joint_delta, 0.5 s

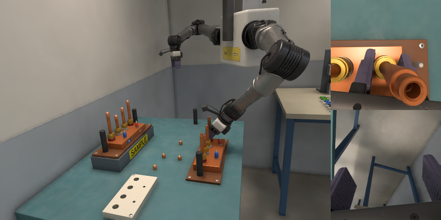R joints 5 103 -12 138 -87 75 -135, 308 -398 323, 0 0 -100, 0 -100 0, 94. L joints 72 67 -136 128 -20 -33 -93, 321 262 72, 50 -41 -76, -64 -77 0, 31. Torso joints 500. Base. Camera 675 1197 519, -16 -94 -30, -98 19 -8

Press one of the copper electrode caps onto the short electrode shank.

R500500500501500500501500 L508518496513510507479511 B500500500
